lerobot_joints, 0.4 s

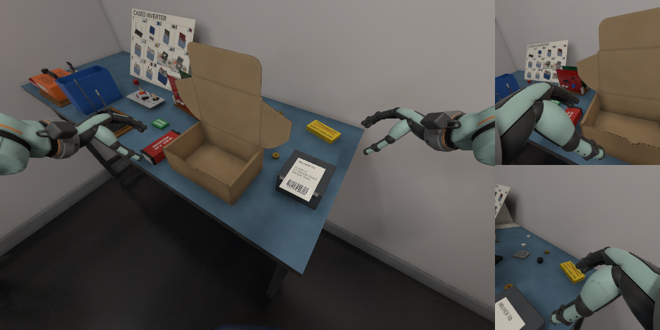R joints 41 74 -9 123 81 -72 95, 554 -244 176, 24 55 -80, 96 -24 13, 73, tips 13 -4 104, 18 81 105, 3 83 105. L joints 23 83 5 130 83 -63 96, 510 263 182, 25 -58 -78, -96 -25 -13, 74, tips 13 4 104, 18 -82 105, 3 -84 105. Torso joints 154. Base. Camera 208 5 462, 65 4 -75, 5 -100 -1
{"right_j1.pos": 40.8, "right_j2.pos": 74.3, "right_j3.pos": -9.1, "right_j4.pos": 122.8, "right_j5.pos": 81.0, "right_j6.pos": -72.1, "right_j7.pos": 95.2, "right_grip.pos": 91, "right_thumb_x.pos": 13.0, "right_thumb_y.pos": -3.7, "right_thumb_z.pos": 104.2, "right_index_x.pos": 17.7, "right_index_y.pos": 81.2, "right_index_z.pos": 105.3, "right_middle_x.pos": 3.4, "right_middle_y.pos": 83.1, "right_middle_z.pos": 105.2, "left_j1.pos": 23.5, "left_j2.pos": 83.2, "left_j3.pos": 4.8, "left_j4.pos": 129.8, "left_j5.pos": 83.1, "left_j6.pos": -62.6, "left_j7.pos": 95.5, "left_grip.pos": 92, "left_thumb_x.pos": 13.0, "left_thumb_y.pos": 3.9, "left_thumb_z.pos": 104.3, "left_index_x.pos": 17.7, "left_index_y.pos": -81.9, "left_index_z.pos": 105.3, "left_middle_x.pos": 3.5, "left_middle_y.pos": -83.7, "left_middle_z.pos": 105.2, "t1.pos": 154.2, "forward.pos": 0.0, "left.pos": 0.0, "turn_left.pos": 0.0}

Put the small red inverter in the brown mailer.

{"right_j1.pos": 58.2, "right_j2.pos": 60.6, "right_j3.pos": -25.3, "right_j4.pos": 105.9, "right_j5.pos": 66.6, "right_j6.pos": -85.8, "right_j7.pos": 109.4, "right_grip.pos": 86, "right_thumb_x.pos": 13.0, "right_thumb_y.pos": -1.7, "right_thumb_z.pos": 104.2, "right_index_x.pos": 17.7, "right_index_y.pos": 80.2, "right_index_z.pos": 105.3, "right_middle_x.pos": 3.4, "right_middle_y.pos": 80.8, "right_middle_z.pos": 105.2, "left_j1.pos": 38.2, "left_j2.pos": 79.7, "left_j3.pos": -11.8, "left_j4.pos": 124.3, "left_j5.pos": 72.5, "left_j6.pos": -76.2, "left_j7.pos": 115.7, "left_grip.pos": 84, "left_thumb_x.pos": 12.9, "left_thumb_y.pos": 2.0, "left_thumb_z.pos": 104.9, "left_index_x.pos": 17.7, "left_index_y.pos": -80.9, "left_index_z.pos": 105.9, "left_middle_x.pos": 3.5, "left_middle_y.pos": -80.4, "left_middle_z.pos": 105.2, "t1.pos": 154.5, "forward.pos": 0.0, "left.pos": -0.2, "turn_left.pos": 0.0}
